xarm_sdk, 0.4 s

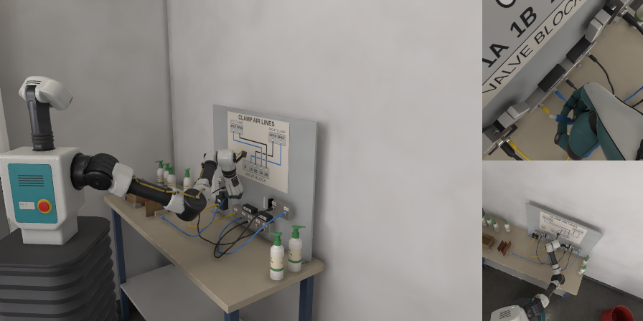R 500 -574 197, 64 36 -68, -35 -65 -67, 0, tips 16 35 106, 19 55 108, 6 45 63, -10 43 56, -22 42 51. Base. Camera -1201 -728 809, 96 6 -26, 6 -100 0
arm.set_servo_cartesian([499.7, -573.8, 197.0, -135.4, -16.6, -44.2])
arm.set_gripper_position(3)
arm.move_thumb(16.1, 34.7, 106.1)
arm.move_index(18.6, 55.2, 107.8)
arm.move_middle(6.4, 44.9, 62.5)
arm.move_ring(-10.0, 43.2, 55.5)
arm.move_little(-21.8, 41.8, 50.8)
base.move(0.0, 0.0, 0.0)

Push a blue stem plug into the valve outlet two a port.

arm.set_servo_cartesian([468.0, -627.1, 130.4, -149.7, -20.3, -52.7])
arm.set_gripper_position(0)
arm.move_thumb(18.8, 49.1, 99.1)
arm.move_index(21.4, 43.6, 100.6)
arm.move_middle(6.3, 44.7, 62.8)
arm.move_ring(-9.9, 42.8, 55.5)
arm.move_little(-21.2, 41.1, 51.1)
base.move(-0.1, -0.1, 0.0)
